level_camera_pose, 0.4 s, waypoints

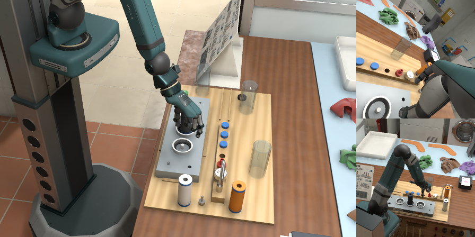R 57 923 997, -1 100 1, 79 1 -61, 43, tips 15 7 124, 15 86 126, 7 44 73. Base. Camera 1096, 2 66 75, 100 -3 0
R514731499499600501579501439043t500500500i500500500m500500500 B500500500

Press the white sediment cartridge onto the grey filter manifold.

R512738458499600501564501423042m500500501
